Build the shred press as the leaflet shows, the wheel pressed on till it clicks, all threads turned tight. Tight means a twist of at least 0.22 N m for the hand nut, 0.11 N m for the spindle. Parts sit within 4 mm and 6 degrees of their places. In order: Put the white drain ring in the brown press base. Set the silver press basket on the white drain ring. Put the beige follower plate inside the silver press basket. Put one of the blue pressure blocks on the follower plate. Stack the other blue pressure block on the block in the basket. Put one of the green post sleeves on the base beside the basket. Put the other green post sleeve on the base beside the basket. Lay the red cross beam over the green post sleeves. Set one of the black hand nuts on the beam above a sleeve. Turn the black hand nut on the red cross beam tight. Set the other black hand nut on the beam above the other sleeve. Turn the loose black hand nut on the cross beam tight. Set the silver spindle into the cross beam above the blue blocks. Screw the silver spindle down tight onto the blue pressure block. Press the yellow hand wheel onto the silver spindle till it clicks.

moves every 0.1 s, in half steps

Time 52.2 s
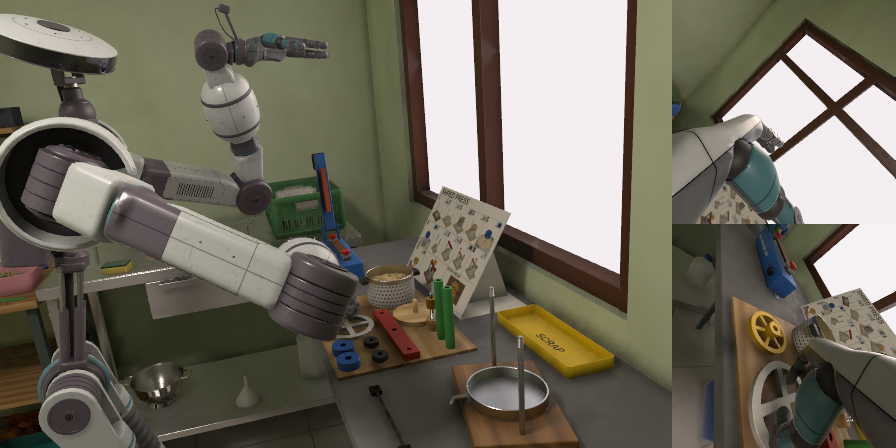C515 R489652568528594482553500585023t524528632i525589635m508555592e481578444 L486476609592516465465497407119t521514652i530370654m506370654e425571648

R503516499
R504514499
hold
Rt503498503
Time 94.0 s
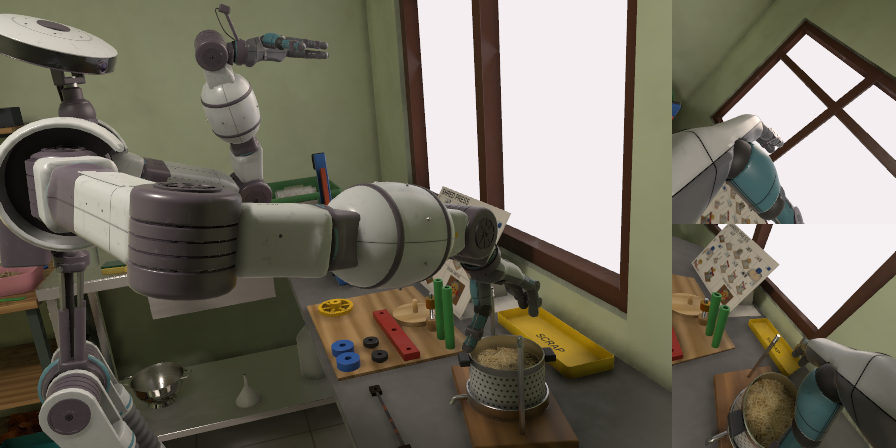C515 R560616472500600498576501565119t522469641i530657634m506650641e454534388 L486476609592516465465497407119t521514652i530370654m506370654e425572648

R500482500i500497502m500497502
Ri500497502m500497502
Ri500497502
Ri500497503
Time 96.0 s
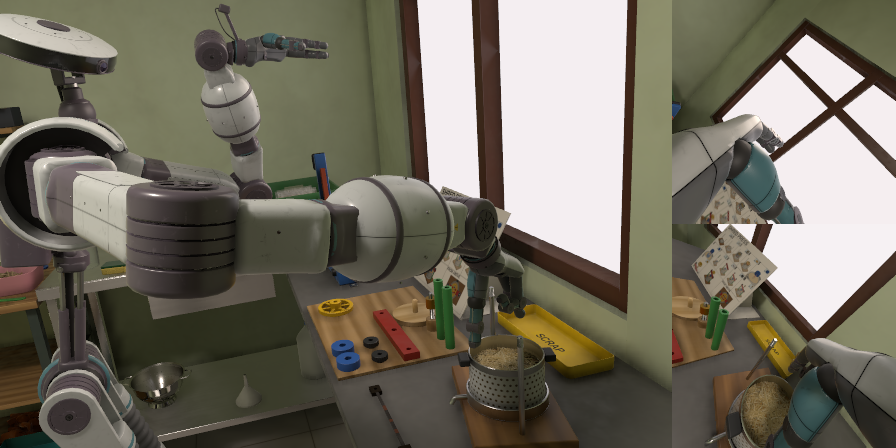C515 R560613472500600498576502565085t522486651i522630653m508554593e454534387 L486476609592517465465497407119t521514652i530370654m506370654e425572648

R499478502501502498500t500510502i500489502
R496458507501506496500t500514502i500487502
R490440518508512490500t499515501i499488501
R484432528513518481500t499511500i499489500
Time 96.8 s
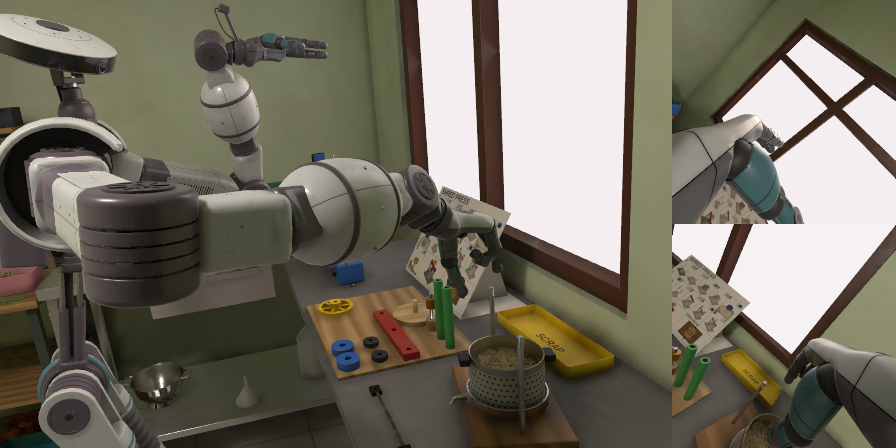C515 R555593486524596512586473544043t521514654i521601655m508554593e445532381 L486476609592517465464497407119t521514652i530370654m506370654e425572648

R474480557524522481500t500509500i500489500
R473484561523522482500t500509500i501489500
R471488562523522487500t500509500i501489500
R472490564527524490500t500510500i501495500e524510517
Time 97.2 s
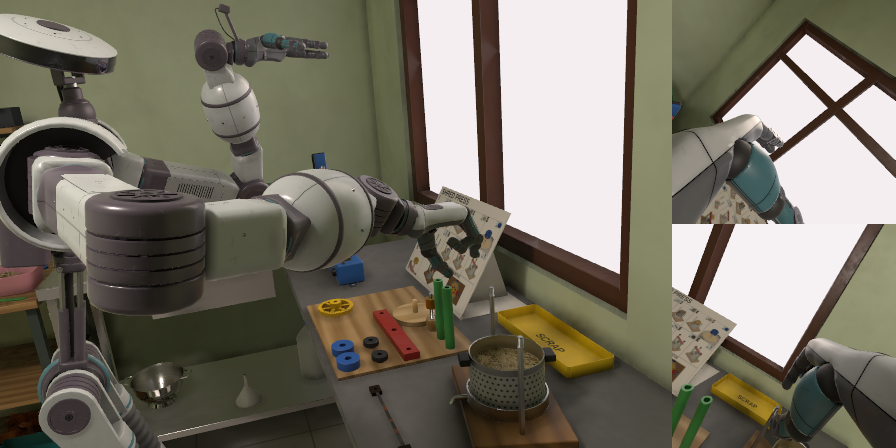C515 R549589499537590523587458523025t521525654i522587655m508554593e446535381 L486476609592517465465497407119t521514652i530370654m506370654e425572648

R472494569527526494500t500502499i500495499e537510527
R470496574525526500500t501514497i502483496m500500497
R470498574523526506500t500501500i500499500m500500501
R470502574523526508500t500503500i500498500m500500501
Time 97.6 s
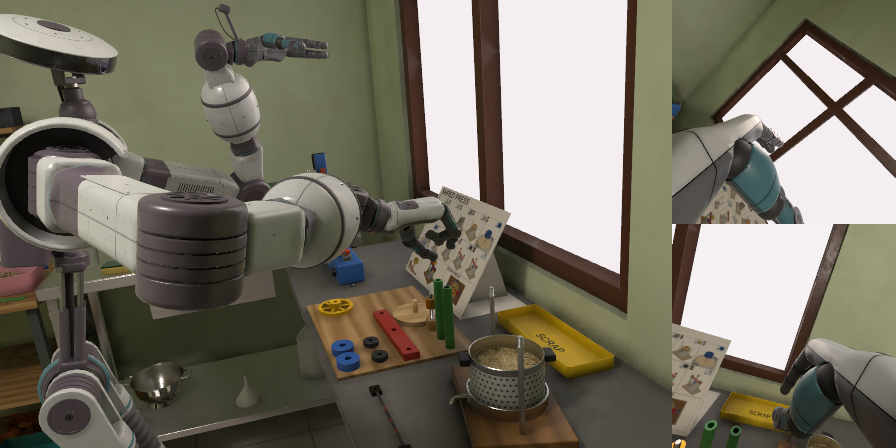C515 R543588515542585532590457497013t522533652i523580654m508554592e455538389 L486476609592517465465497407119t521514652i530370654m506370654e425571648

R472504575523528508500t500496501i499508502
R470508574522528510500
R470510574521526512500e563526574
R470514574521526512500e562526578
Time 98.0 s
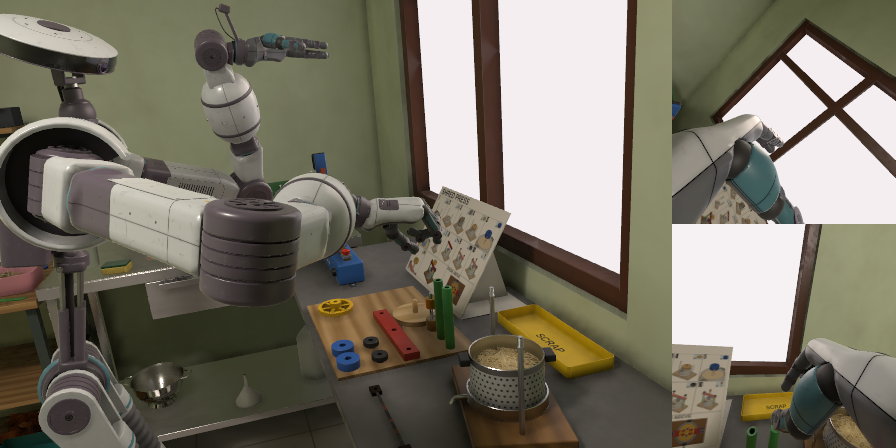C515 R537590531543582538590466472018t522531653i523584655m508554593e468544402 L486476609592517465465497406119t521514652i530370654m506370654e425571648

R470516574521526512500e558532583
R470520574521526513500e555538588
R470522576521526513500e551540593
R469528578519526513500e546546600
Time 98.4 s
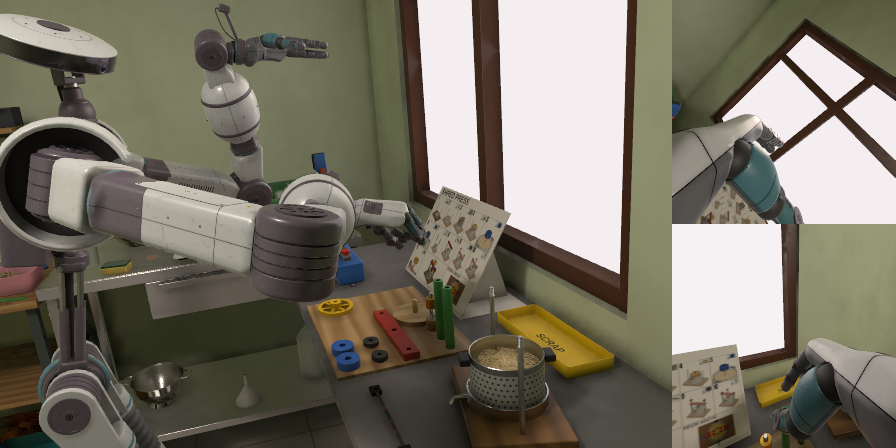C515 R531593545543580542586478453018t522531653i523585655m508554593e480552421 L486476609592517465465497406119t521514652i530370654m506370654e425571648

R469538580516528514500e543552610
R467550580516530514500e537558616
R471564573514530509500e524566610
R478580560513530506500e509570598
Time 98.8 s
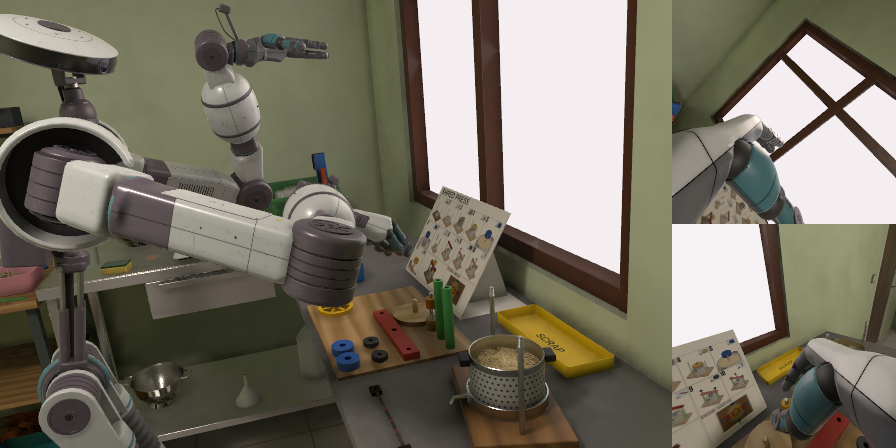C515 R524606563546578542573494432018t522531653i523585655m508554593e487564444 L486476609592517465465497406119t521514652i530370654m506370654e425572648

R488590540512528502500e496568575
R498592525511524499500e488564553
R506580513509518499500e487552533
R513562511507512498500e488536521
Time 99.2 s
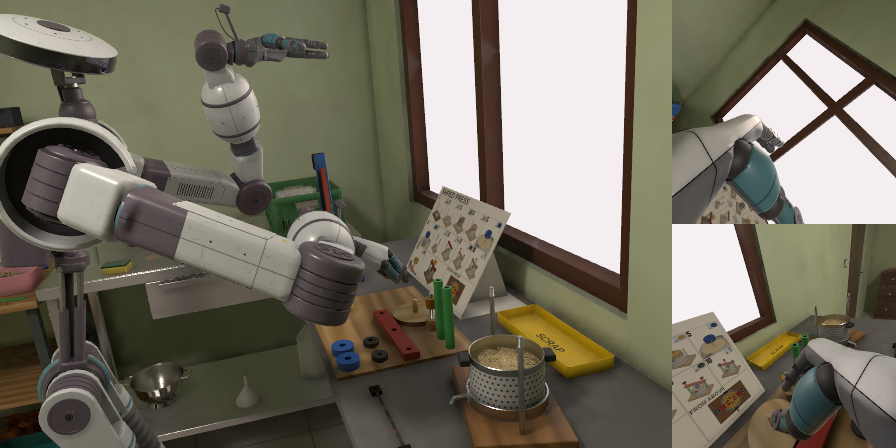C515 R524624568553575540560500420018t522531653i523585655m508554593e485578456 L486476609592517465465497407119t521514652i530370654m506370654e425572648

R514542509e494520513
R509530505
R507522504
R507516504
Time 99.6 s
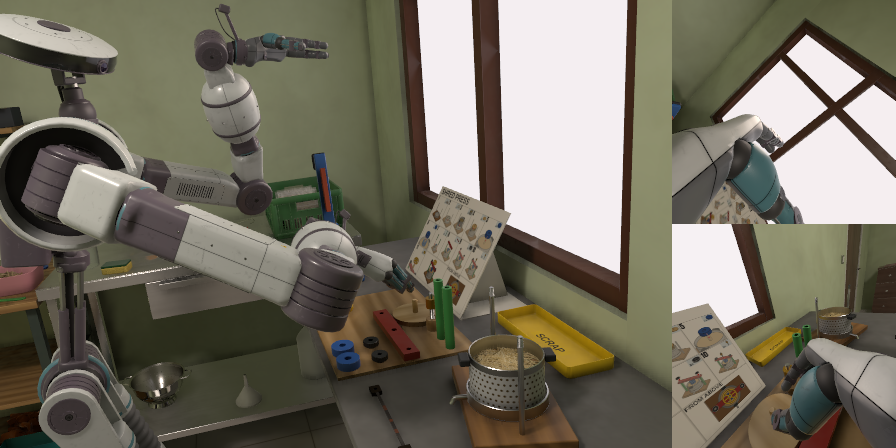C515 R526630570554574540559500420018t522531653i523585655m508554593e484581459 L486476609592517465465497407119t521514652i530370654m506370654e425571648

R507516504
R505514504e490520503
R503510503e487524502
Re489522501
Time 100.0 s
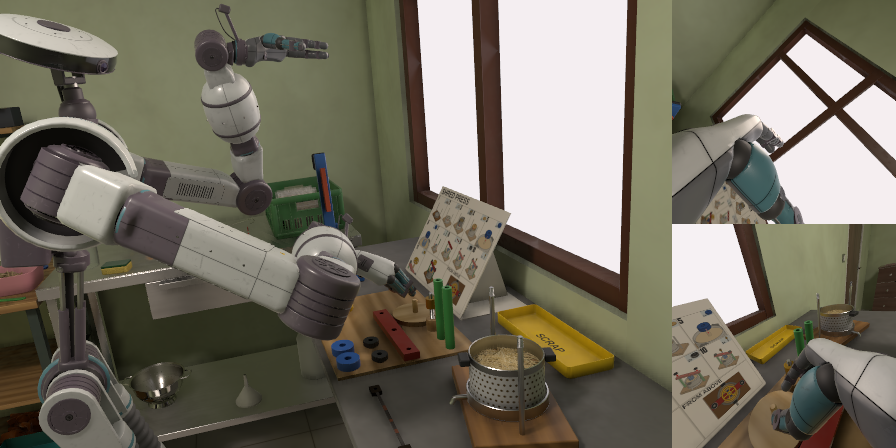C515 R527632570554575540559500420018t522531653i523585655m508554593e482585459 L486476609592517465465497407119t521514652i530370654m506370654e425572648

hold
hold
R502498501
hold
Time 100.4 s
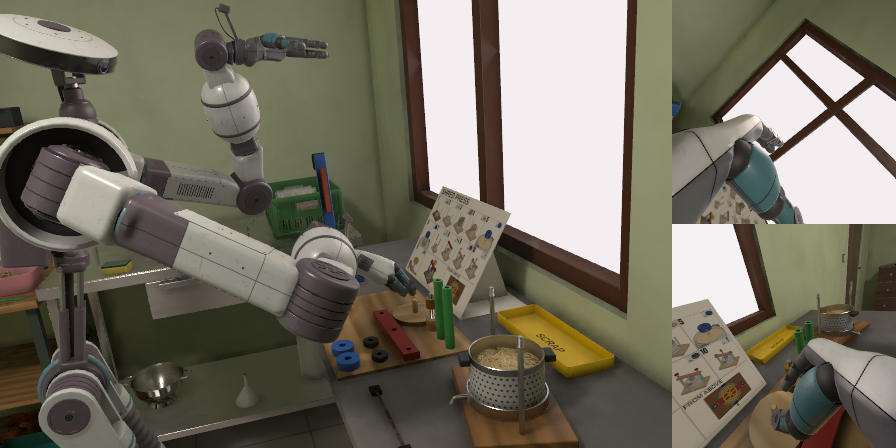C515 R527632570554574540559500420018t522531653i523585655m508554593e482586459 L486476609592517465465497407119t521514652i530370654m506370654e425571648

hold
hold
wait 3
R510512501
R520524505
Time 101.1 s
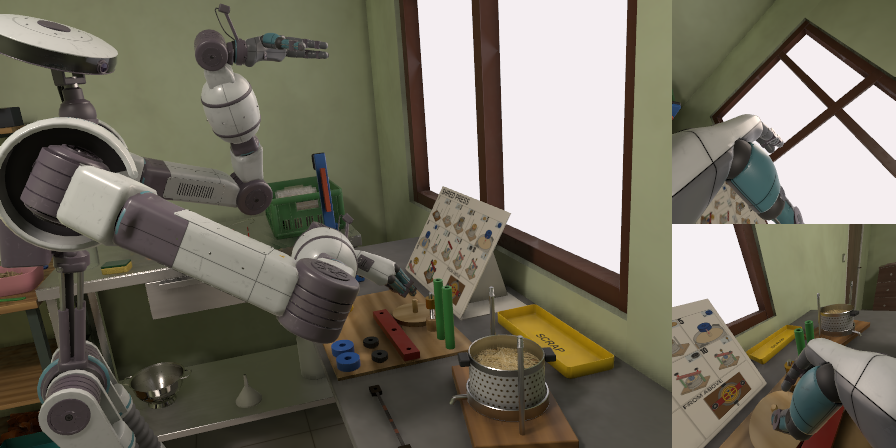C515 R528633571554574540559500420018t522531653i523585655m508554593e482586459 L486476609592516465465497407119t521514652i530370654m506370654e425571648

R523532508e487524508
R522534510e480536510
R518536510e482532511
R512532508e490520511
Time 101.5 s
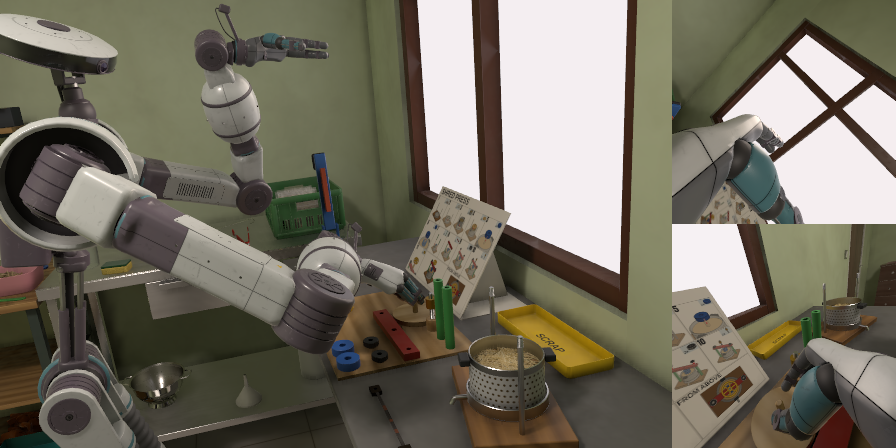C515 R533641573553575539559500420018t522531653i523585655m508554593e478592462 L486476609592517465465497407119t521514652i530370654m506370654e425572648

R508522507e497508509
R507516504
hold
hold
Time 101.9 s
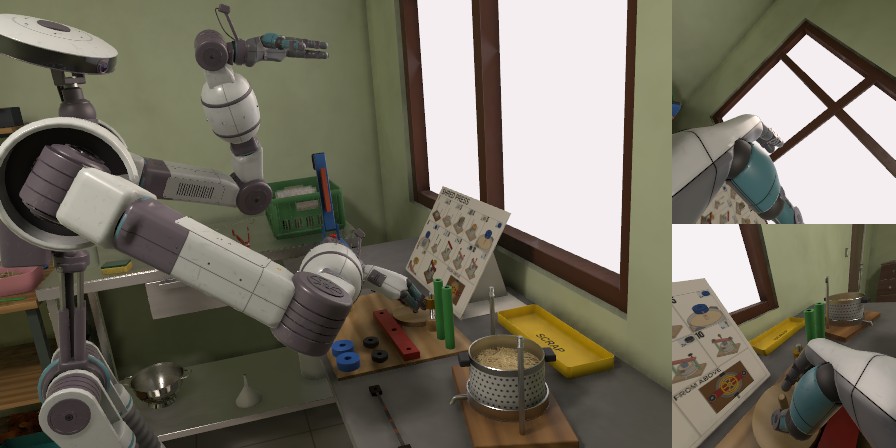C515 R534644574554575540559500420018t522531653i523585655m508554593e478594463 L486476609592517465465497407119t521514652i530370654m506370654e425571648

hold
R500500500t500504500i500496500
Rt499505500i500495500
Rt500505500i501495500
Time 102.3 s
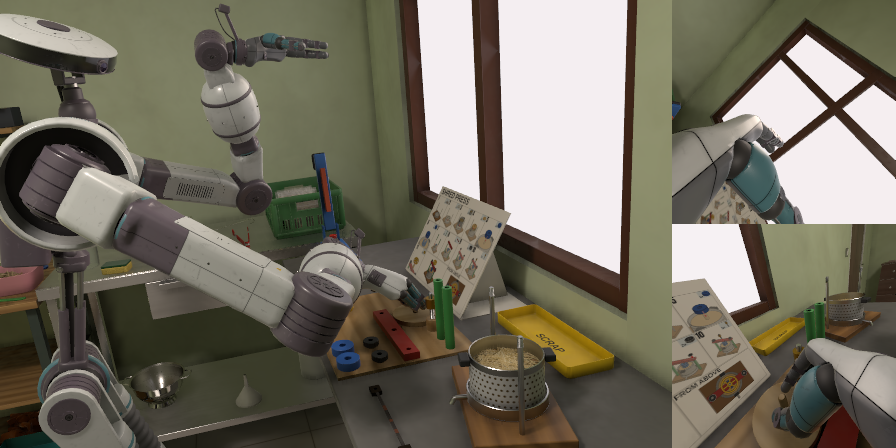C515 R534644574554574540559500420013t521534653i523581655m508554593e478594463 L486476609592517465465497407119t521514652i530370654m506370654e425571648

Rt500504500i501495500
Rt500503500i500495500
Rt500503500i500495500
Rt500504500i500495500
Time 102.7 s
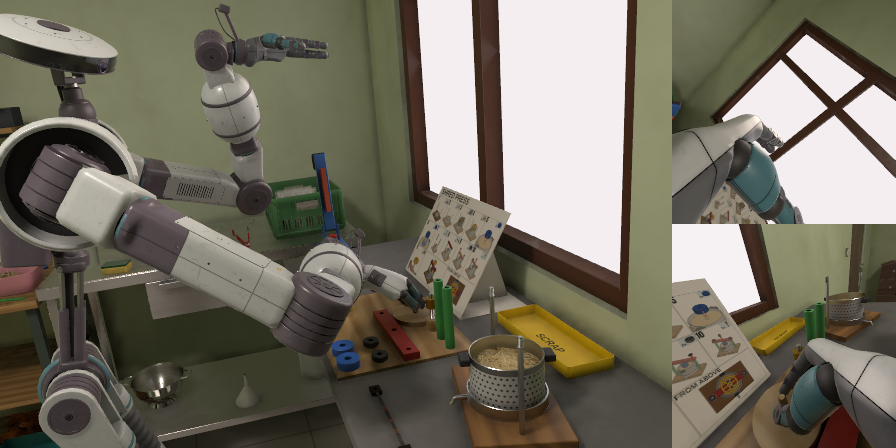C515 R534644574554574540560500420006t522538653i524575655m508554593e478594463 L486476609592517465465497407119t521514652i530370654m506370654e425571648

Rt500504500i501495500
Rt500504500i501495500
Rt500504500i501495500
Rt500504499i500495498
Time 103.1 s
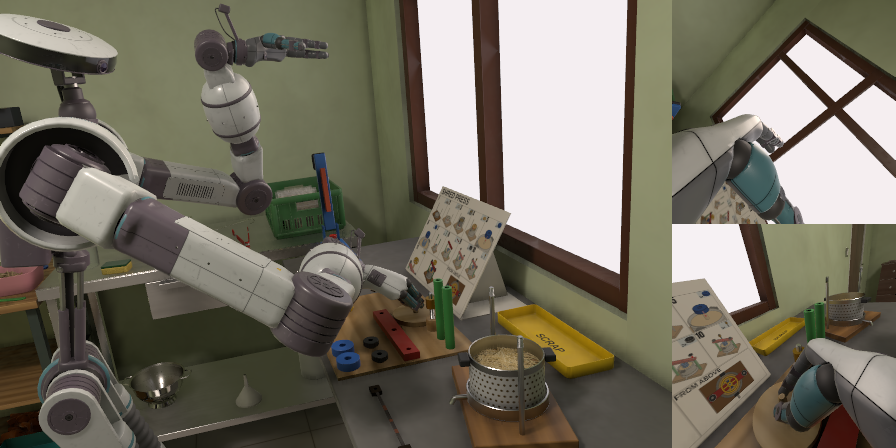C515 R534644574554574540560500420001t522541654i524571656m508554593e478594463 L486476609592517465465497407119t521514652i530370654m506370654e425571648

Rt501512496i502487495m500500497
Rt502521492i504480491m500499496
Rt502522492i504478491
Rt502522492m500500496
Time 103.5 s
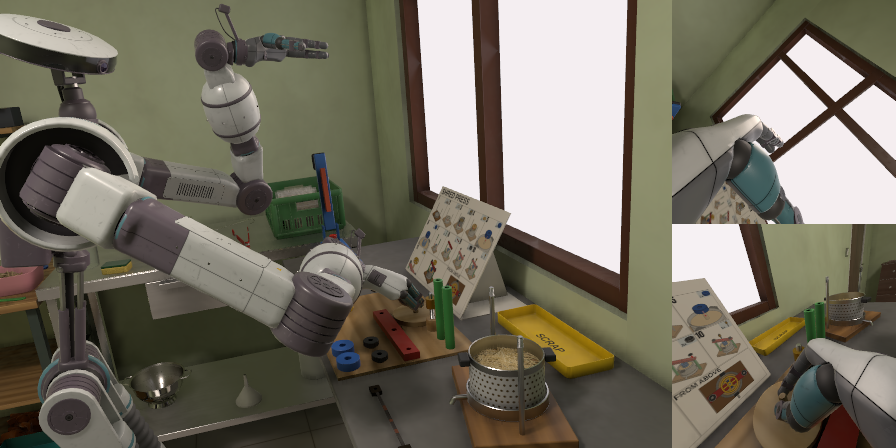C515 R534644574554574540559500420000t521543652i525570655m508553589e478594463 L486476609592517465465497407119t521514652i530370654m506370654e425571648

Ri503478491m500500496
Rt503521493m500500496
Rm500500496
hold
